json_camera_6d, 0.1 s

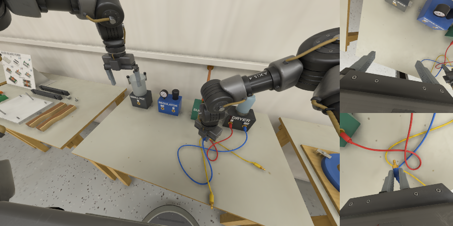R 179 125 572, 13 63 77, 66 52 -54, 15. L -201 -138 520, 0 72 70, 99 8 -8, 110. Base. Camera 1432, 0 -72 -70
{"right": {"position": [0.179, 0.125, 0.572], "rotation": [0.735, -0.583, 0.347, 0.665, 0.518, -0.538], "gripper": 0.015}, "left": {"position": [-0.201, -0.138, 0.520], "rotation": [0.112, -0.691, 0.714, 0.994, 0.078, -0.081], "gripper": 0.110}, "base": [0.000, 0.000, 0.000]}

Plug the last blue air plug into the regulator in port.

{"right": {"position": [0.126, 0.098, 0.605], "rotation": [0.595, -0.743, 0.306, 0.779, 0.440, -0.446], "gripper": 0.000}, "left": {"position": [-0.201, -0.138, 0.520], "rotation": [0.112, -0.691, 0.714, 0.994, 0.078, -0.081], "gripper": 0.110}, "base": [0.000, 0.000, 0.000]}
